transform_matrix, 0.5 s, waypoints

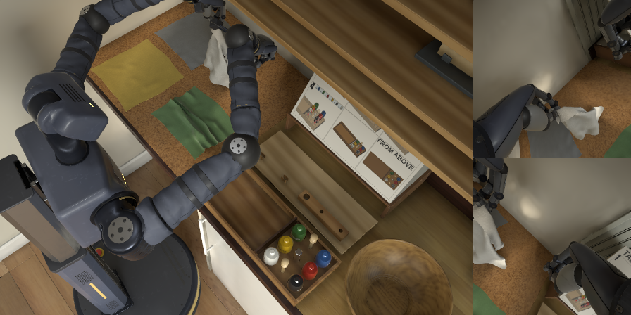R 649 85 247, 0 0 -100, 96 29 0, 0, tips 16 49 117, 26 52 126, 5 41 121, -10 41 61, -21 40 55. L 623 290 256, 0 0 -100, -100 6 0, 0, tips 17 -50 121, 28 -56 126, 2 -50 123, -10 -43 56, -22 -42 51. Base. Camera 67 -691 1332, 27 42 -87, 84 -55 0
right matrix: -0.292 0.956 0.001 0.649 0.956 0.292 0.002 0.085 0.002 0.002 -1.000 0.247; gripper: 0.000; thumb: 0.016 0.049 0.117; index: 0.026 0.052 0.126; middle: 0.005 0.041 0.121; ring: -0.010 0.041 0.061; little: -0.021 0.040 0.055
left matrix: -0.056 -0.998 -0.001 0.623 -0.998 0.056 0.001 0.290 -0.001 0.001 -1.000 0.256; gripper: 0.000; thumb: 0.017 -0.050 0.121; index: 0.028 -0.056 0.126; middle: 0.002 -0.050 0.123; ring: -0.010 -0.043 0.056; little: -0.022 -0.042 0.051
base: 0.000 0.000 0.000

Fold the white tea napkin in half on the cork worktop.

right matrix: -0.300 0.954 -0.023 0.648 0.950 0.301 0.086 0.083 0.089 0.004 -0.996 0.238; gripper: 0.003; thumb: 0.011 0.035 0.119; index: 0.029 0.061 0.128; middle: 0.003 0.057 0.127; ring: -0.010 0.041 0.063; little: -0.021 0.040 0.057
left matrix: -0.079 -0.995 0.055 0.622 -0.997 0.080 0.001 0.288 -0.005 -0.054 -0.999 0.264; thumb: 0.019 -0.072 0.108; index: 0.021 -0.039 0.118; middle: 0.005 -0.041 0.117; ring: -0.010 -0.042 0.056; little: -0.022 -0.042 0.050
